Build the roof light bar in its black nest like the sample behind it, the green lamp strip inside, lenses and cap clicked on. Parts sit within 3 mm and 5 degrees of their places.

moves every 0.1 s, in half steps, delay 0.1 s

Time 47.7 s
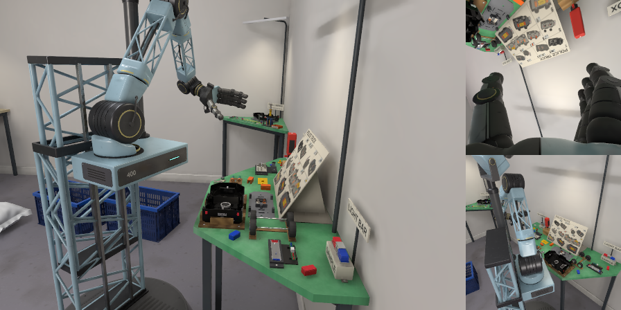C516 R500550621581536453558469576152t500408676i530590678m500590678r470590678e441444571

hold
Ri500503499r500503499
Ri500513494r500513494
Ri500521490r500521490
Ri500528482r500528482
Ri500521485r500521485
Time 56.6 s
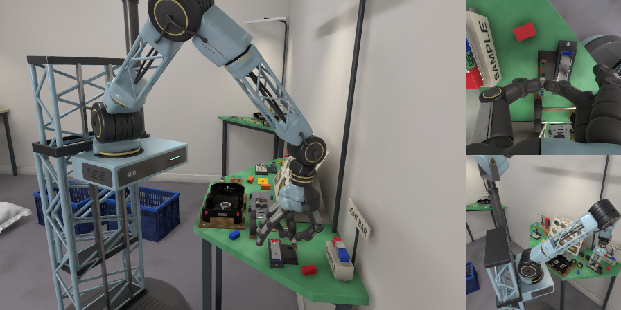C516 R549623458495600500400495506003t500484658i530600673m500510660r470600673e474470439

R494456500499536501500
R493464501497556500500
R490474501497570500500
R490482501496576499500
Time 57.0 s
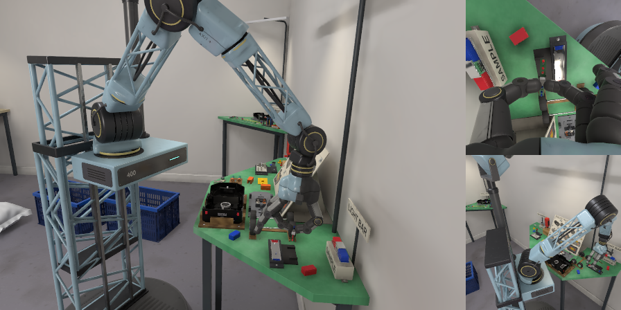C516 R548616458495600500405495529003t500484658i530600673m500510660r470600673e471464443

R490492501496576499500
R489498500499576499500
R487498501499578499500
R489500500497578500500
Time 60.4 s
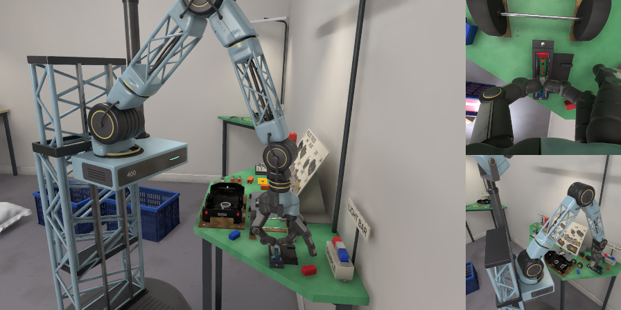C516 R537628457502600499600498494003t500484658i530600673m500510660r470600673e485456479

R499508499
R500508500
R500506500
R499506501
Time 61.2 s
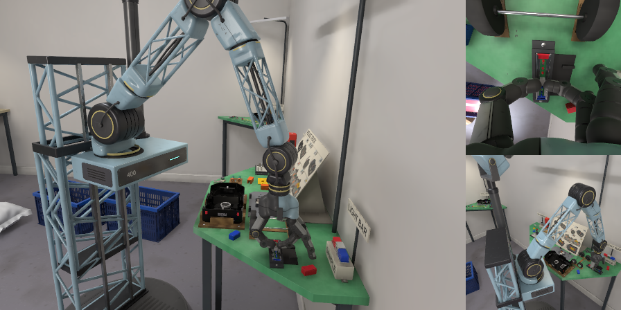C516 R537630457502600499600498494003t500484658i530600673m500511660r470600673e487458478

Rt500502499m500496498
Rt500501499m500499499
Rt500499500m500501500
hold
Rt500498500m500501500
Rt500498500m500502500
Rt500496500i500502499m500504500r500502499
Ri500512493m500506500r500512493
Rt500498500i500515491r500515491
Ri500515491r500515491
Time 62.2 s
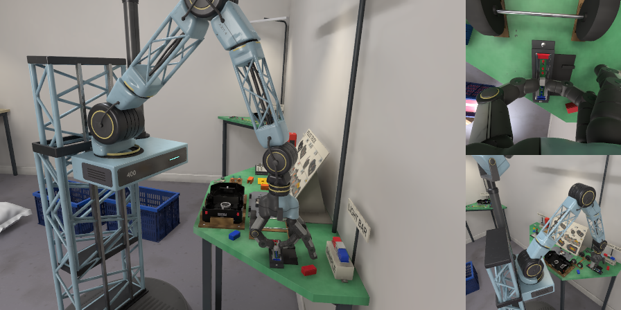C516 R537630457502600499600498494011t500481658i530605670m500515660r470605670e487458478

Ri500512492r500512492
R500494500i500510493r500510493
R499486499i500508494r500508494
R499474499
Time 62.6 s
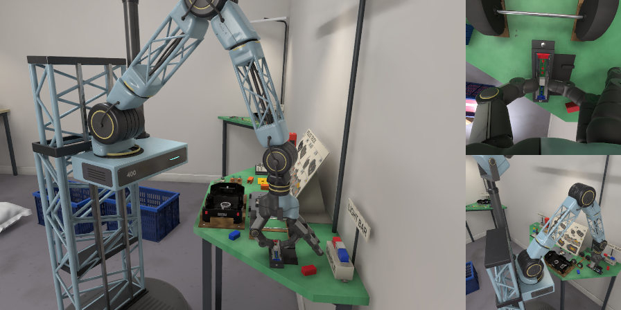C516 R537630457502600499600498494014t500480658i530621660m500517660r470621660e487457478

R500462500
R500454500
R500454500i500502498r500502498
R500466500
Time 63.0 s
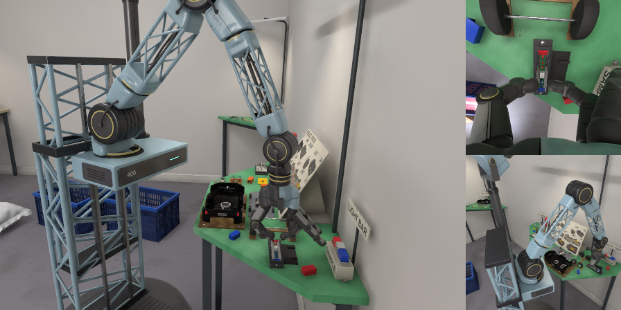C516 R537622457502600499600498494014t500480658i530623659m500517660r470623659e482453480

R500480500
R500490500
hold
Ri500503497r500503497
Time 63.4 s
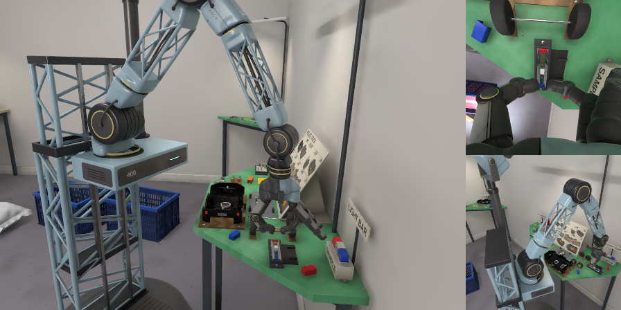C516 R537618457502600499600498494014t500480658i530623659m500517660r470623659e479450481

hold
hold
Rt500492508m500509508
Rt500470520m500531519
Rt500446521m500550520
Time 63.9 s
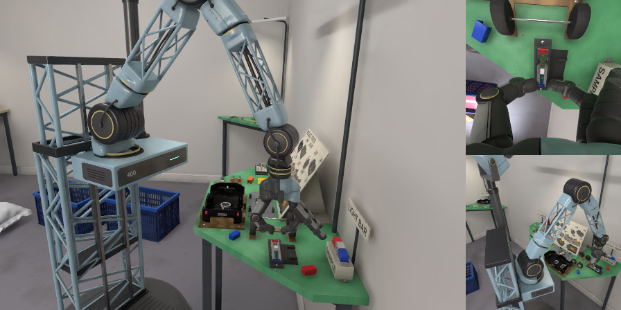C516 R537618457502600499600498494021t500477662i530622659m500521664r470622659e479450481

Rt500438512m500558511
Rt500452501
Rt500471495m500527496
Rt500487496m500513497
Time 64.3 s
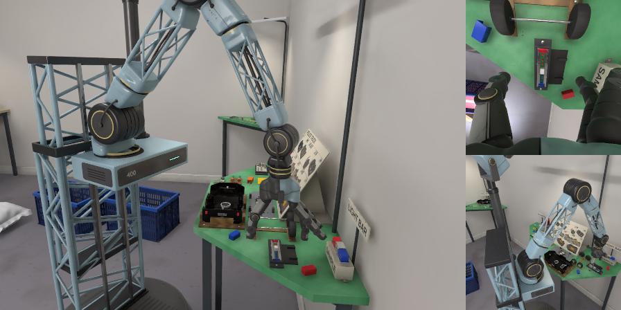C516 R537618457502600499600498494142t500416679i530622659m500581680r470622659e479450481

hold
Rt500499499i500502498m500499499r500502498
R499498501t500504499m500493500
R496496501t500508500m500490500
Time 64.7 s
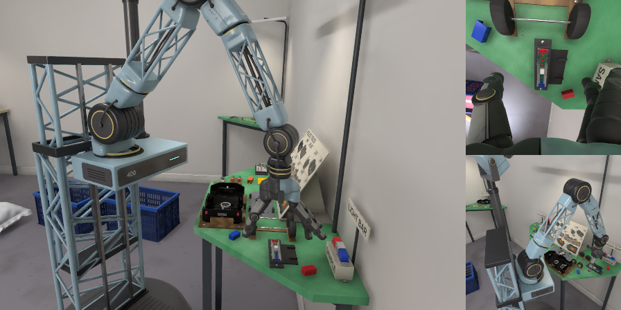C516 R537618457502600499600498494152t500409676i530622659m500588678r470622659e479450481

R494492503500504500500t500510500m500490500
R493490504499506499500t500510500m500490500
R490488507499508499500t500509500m500489500
R486488511500510497500t500507500m500489500
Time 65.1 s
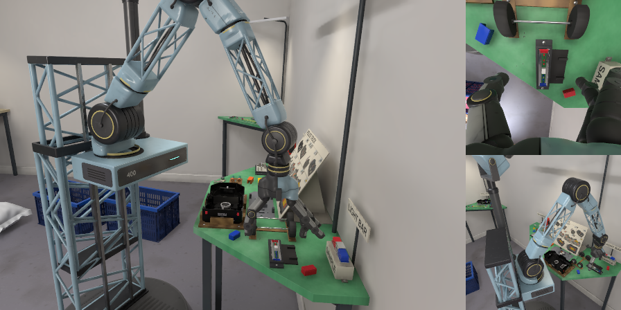C516 R536616458503600499600497491132t500420677i530621660m500575678r470621660e478449482

R482490513500514497500t500506499m500489500
R479492513500516497500t500506499m500489500
R476496516497518497500t500507499m500488500
R473498516499520496500t500508500m500488500
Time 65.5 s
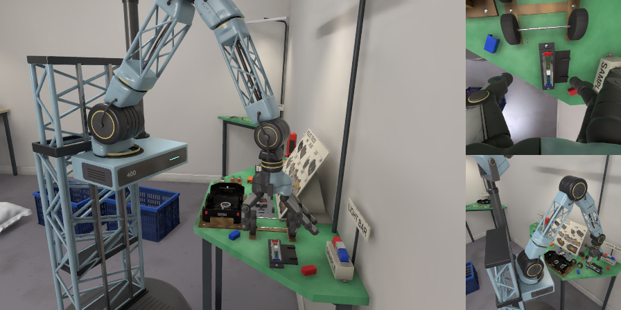C516 R532614461505600498598495481111t500427676i530621660m500562678r470621660e474446485

R470500521499522496500t500509500m500488500
R468500521499526496500t500509500m500489500
R465502524499528496500t500509500m500489500
R462502527500528494500t500509500m500488500
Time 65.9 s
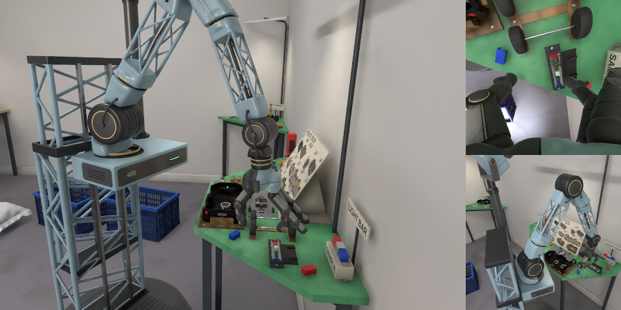C516 R526614465508600496593491465089t500436676i530621660m500549678r470621660e472443490

R459506527500532497500t500510500m500488500
R456508527503534500500t500510500m500488500
R455512531503536503500t500510500m500488500
R452514531503538503500t500510500m500494500
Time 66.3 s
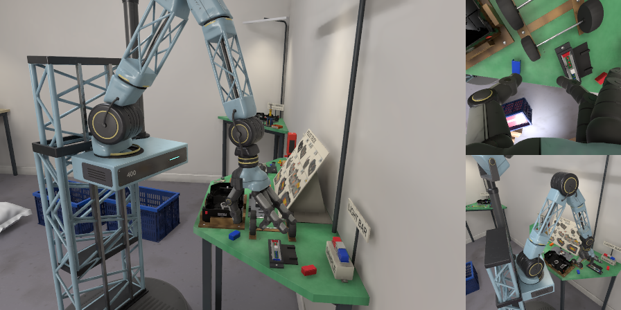C516 R517616470509599495582490444065t500447676i530621660m500535678r470621660e469441495

R452518534503538503500t500511500m500495500
R454524533503536503500t500512500m500496500
R463528526501530504500t500512500
R475528517501522504500t500512500
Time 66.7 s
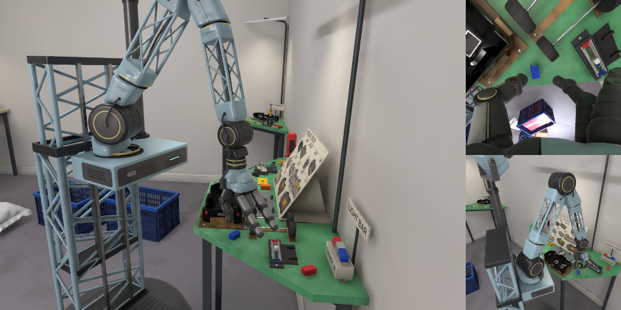C516 R507620477506600494564492424047t500458676i530621660m500528678r470621660e471441500

R487520510t500504500
R492510503500504500500t500503499i500502498m500494498r500502498
R497502500t500502500i500503497m500499500r500503497
Rt500506500
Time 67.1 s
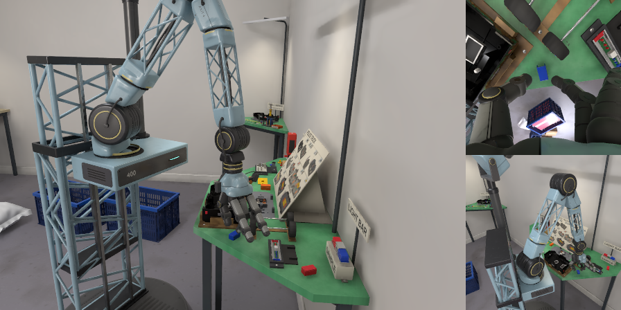C516 R505623479504600494559493419036t500465676i530621660m500525677r470621660e474443501

Rt500505500m500503501
Rt500501500m500500499
R500500500t500502500i500505496m500501500r500505496
hold
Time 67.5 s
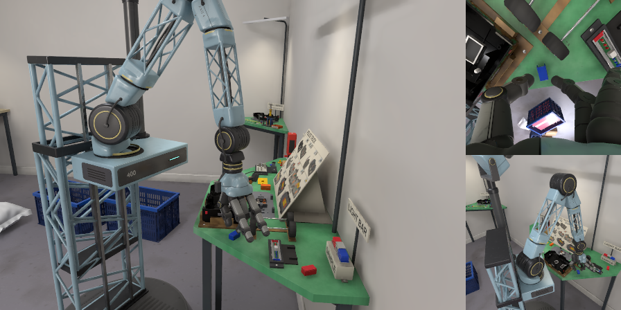C516 R505623479504600494559493419033t500469676i530621661m500525678r470621661e474443501

R500502500
R500512500i500501499r500501499
R501524499500502500500
R503528500
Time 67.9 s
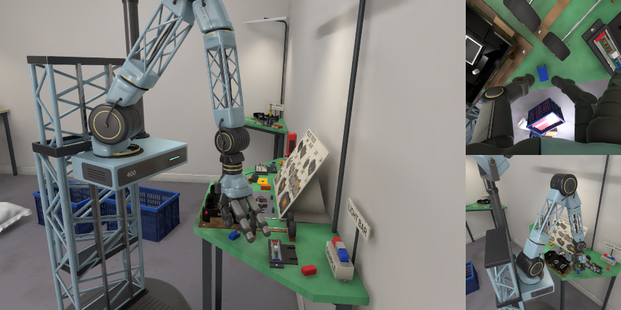C516 R505625479504600494559493419032t500471676i530625657m500526678r470625657e475444501

R501526501
R500520500
R499516499
R500510500
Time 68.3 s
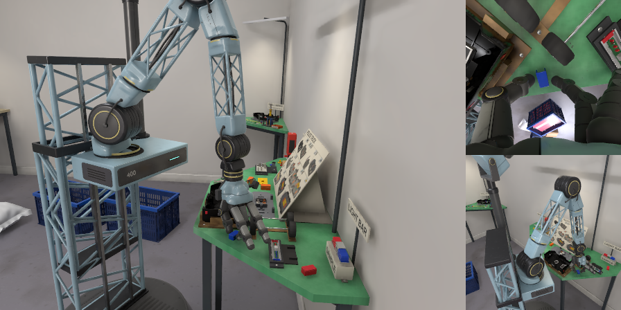C516 R505630479504600494558493419031t500471676i530625657m500526678r470625657e480448498

Rt500501500m500499500
R500508497500500500500t500504500m500495500
hold
Rt500503501m500495500
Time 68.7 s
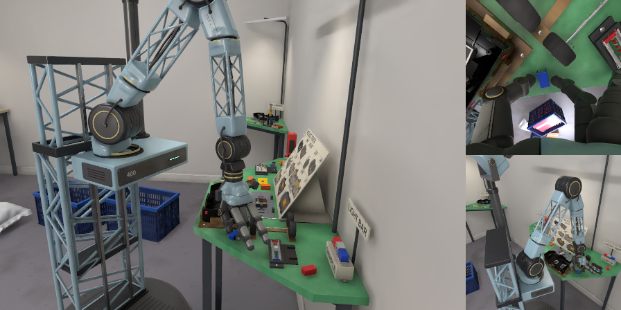C516 R505630479503600495558494419028t500473675i530625657m500524678r470625657e481448497

Rt500503501m500495500
Rt500504500m500495500
Rt500504500m500495500
Rt500505500m500495500
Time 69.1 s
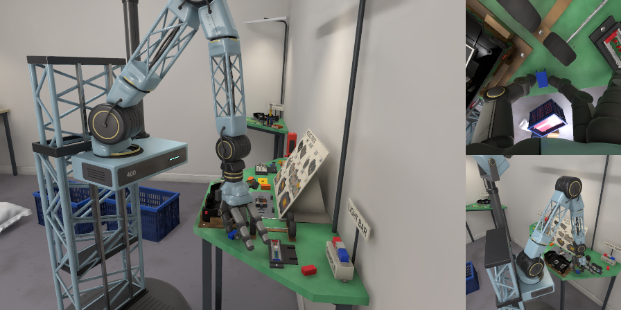C516 R505630479503600496558495419021t500474676i530625657m500518678r470625657e480448496

Rm500495500
Rt500502500m500499500
Rt500507498i500498502m500490496r500498502
Rt500514495i500494505m500480491r500494505
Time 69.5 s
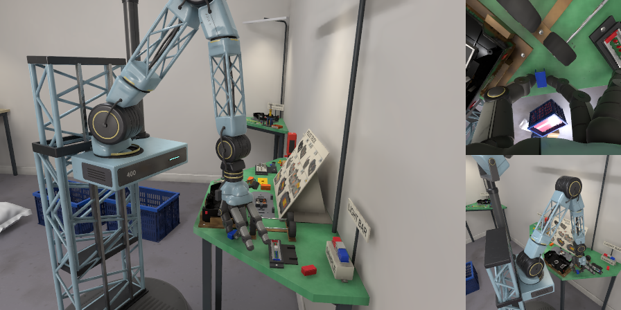C516 R505630479503600496558495419018t500474676i530625657m500516679r470625657e480448496

Rt500520492i500493506m500473486r500493506
R503502497i500492506m500475487r500492506
R501492499i500492506m500475487r500492506
R500480500t500519493i500492506r500492506
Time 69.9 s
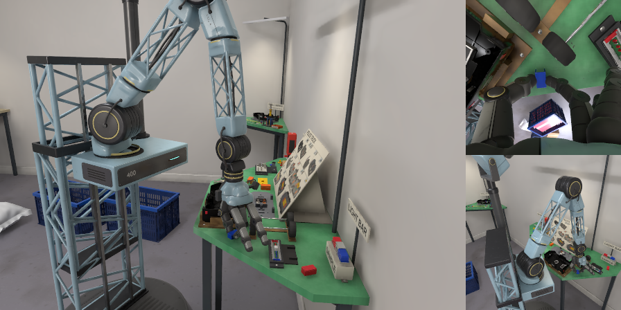C516 R505630479503600495558494419014t500476675i530617664m500513677r470617664e480448496

R499472501i500492505r500492505
R499472501i500492505r500492505
R500476500i500492505r500492505
R499482499i500492505r500492505
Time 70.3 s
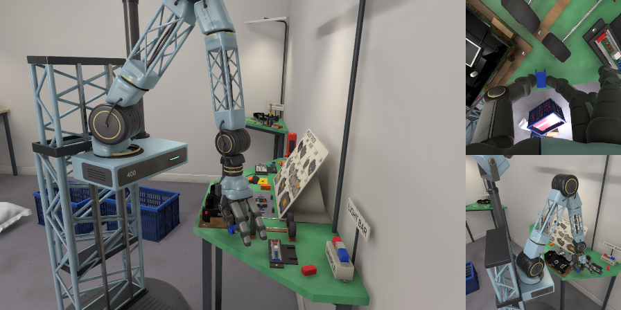C516 R505625479504600495558493419014t500476675i530607670m500513677r470607670e476445500

R500488500i500492505r500492505
hold
hold
hold
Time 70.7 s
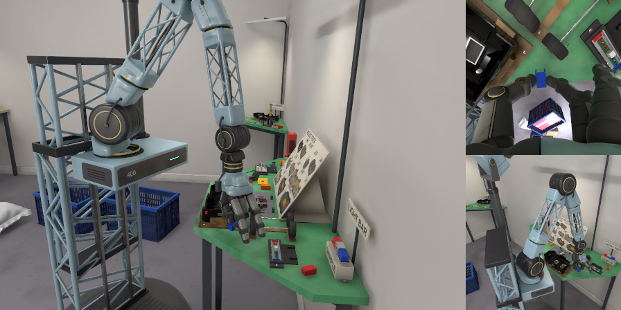C516 R505623479504600494558493419014t500476675i530599675m500513677r470599675e474443501

R503488491500490497500
R507478482497480494500
R511480466496466490500e473486473
R518490459494456489500e479494456
R534496446494450492500e491502443
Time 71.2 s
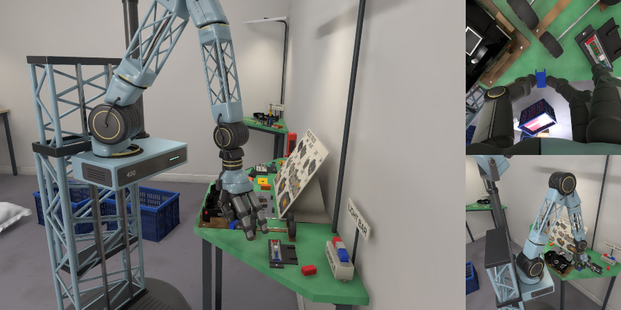C516 R506619475508599494568490427014t500476675i530598675m500513677r470598675e470441499

R552498436494450497500e507512442
R572502433497454503500e522522449
R585504434501458507500e535532459
R586504439503464508500e541536464
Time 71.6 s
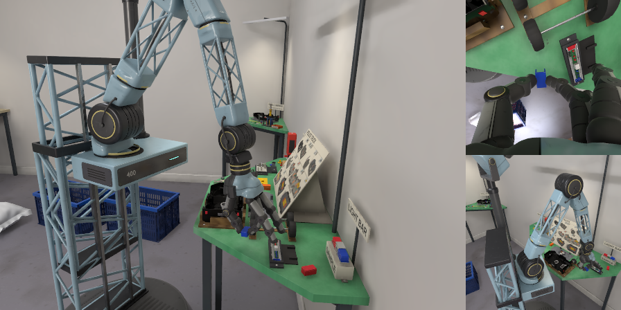C516 R517619463512599494589486456014t500476675i530598675m500513677r470598675e471443488

R583504442503468508500e541538464
R568512452501474507500e537538466
R548520466501482504500e532534470
R527520481500490503500e524524479
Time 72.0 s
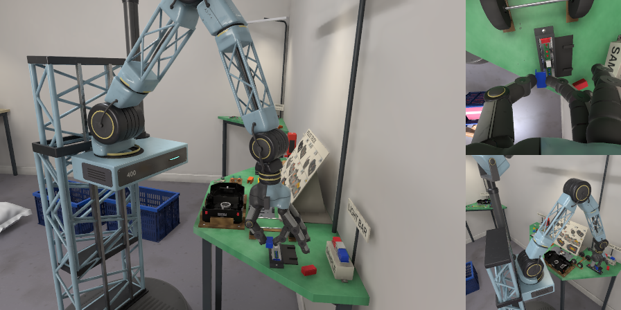C516 R533621451506600499597494478014t500476675i530598675m500513677r470598675e479451480

R513512490e514512489
Re504504496
hold
hold
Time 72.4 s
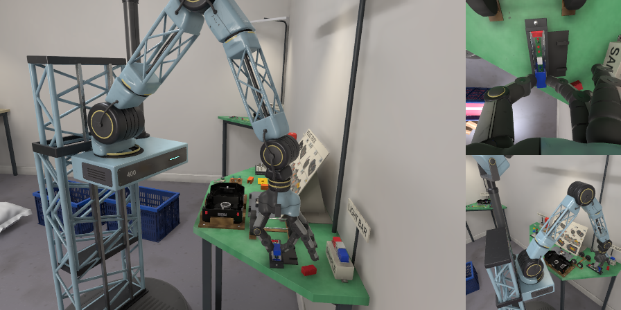C516 R537624449505600499598495482014t500476675i530598675m500513677r470598675e483454477

hold
R500500500500498500500
hold
hold
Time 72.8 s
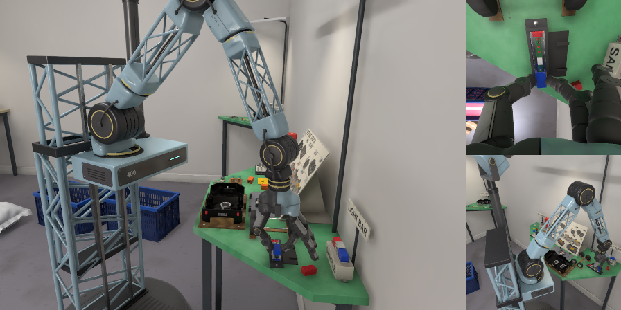C516 R537624449505600499598495483014t500476675i530598675m500513677r470598675e482454477

R500508503499500499500
R500514503499498499500
R500516503
R500512500
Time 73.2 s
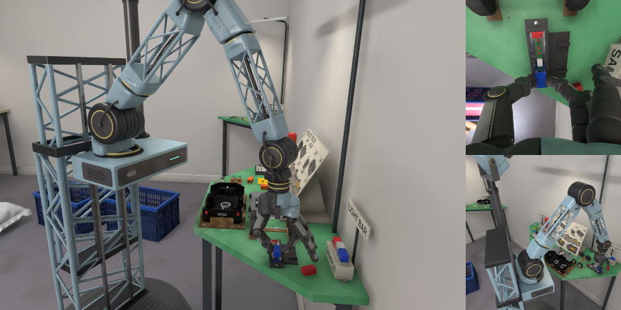C516 R537626449505600499599494484014t500476675i530598675m500513677r470598675e483455477

R500508500
R500506500
R500504500
Rt500514495i500501499m500480491
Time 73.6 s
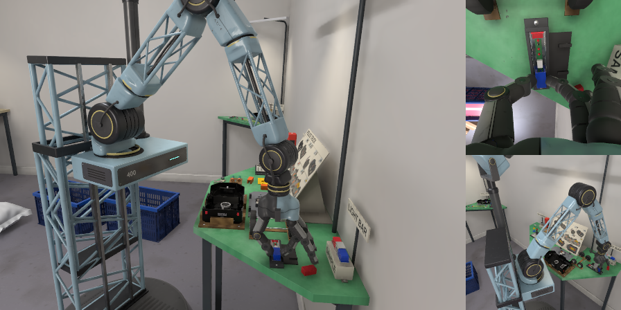C516 R537627449505600499599494484014t500476675i530598675m500513677r470598675e484456476

Rt500505499i500500499m500493498
Rt500499500i500500501m500500501
Ri500500501m500501500
R500504500t500499500i500499501
Rt500499500m500500499
Rt500497500i500499500m500502500
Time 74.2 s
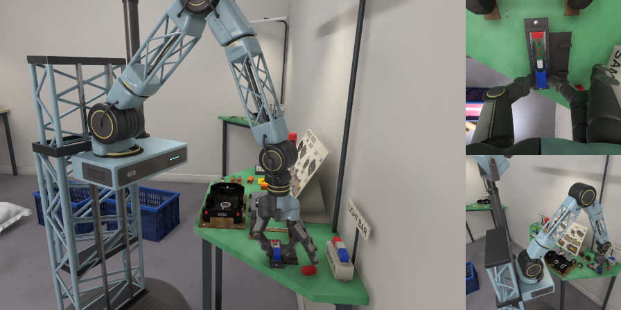C516 R537627449505600499599494484018t500474675i530598676m500515678r470598675e485456476

Ri500498501m500502500
Ri500506496m500502499
Ri500512493m500503500r500509495
R499498499i500521487m500506500r500514491
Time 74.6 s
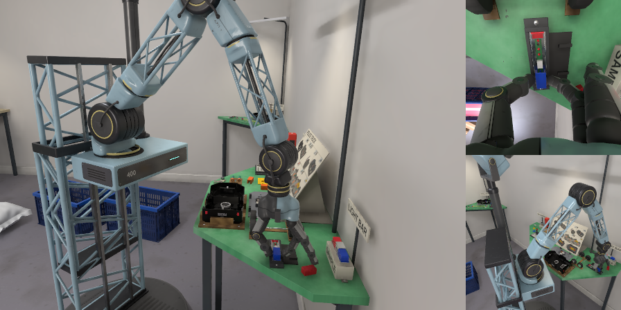C516 R537628449505600499599494484022t500472675i530591680m500517677r470599675e485456476

R499488499500504500500t500501500i500528481r500515491
R500476497501512501500i500522485r500513491
R503474494503528503500t500502501i500516488r500512490
R506480489506544506500t500502501r500509492
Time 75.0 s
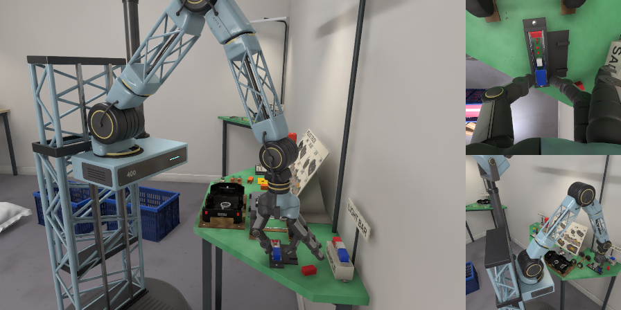C516 R537624449505600499597495478027t500472675i530611668m500523678r470616665e484455477

R510488484507554507500i500507494r500510492
R513494484506560508500r500509492
R513498484506560508500t500501500r500505496
R511502486504558510500r500502498
